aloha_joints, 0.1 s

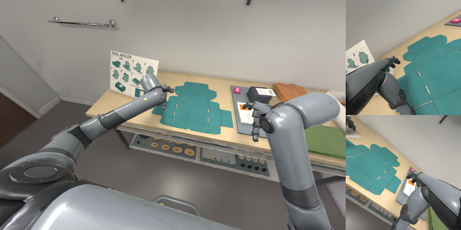R joints 13 30 -9 139 22 -106 32, 485 -227 1016, 0 0 -100, 100 0 0, 96, tips 17 -37 106, 32 130 106, 6 131 108, -20 130 104. L joints 31 47 -36 109 29 -73 59, 632 186 932, 5 -12 -99, -99 -13 -3, 96, tips 17 37 106, 32 -130 107, 6 -131 108, -20 -131 104. Torso joints 657. Base. Camera 126 19 1409, 63 16 -76, 24 -97 0
[0.545, 0.824, -0.629, 1.897, 0.507, -1.280, 1.035, 1.00, 0.017, 0.037, 0.106, 0.032, -0.130, 0.107, 0.006, -0.131, 0.108, -0.020, -0.131, 0.104, 0.219, 0.527, -0.165, 2.423, 0.376, -1.857, 0.559, 1.00, 0.017, -0.037, 0.106, 0.032, 0.130, 0.106, 0.006, 0.131, 0.108, -0.020, 0.130, 0.104, 0.657, 0.000, 0.000, 0.000]

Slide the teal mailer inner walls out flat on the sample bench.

[0.563, 0.877, -0.657, 1.857, 0.542, -1.206, 1.092, 1.00, 0.017, 0.036, 0.107, 0.032, -0.129, 0.107, 0.006, -0.131, 0.108, -0.021, -0.130, 0.105, 0.221, 0.527, -0.163, 2.423, 0.378, -1.860, 0.559, 1.00, 0.017, -0.037, 0.106, 0.031, 0.129, 0.106, 0.006, 0.131, 0.108, -0.021, 0.131, 0.104, 0.656, 0.000, 0.000, 0.000]
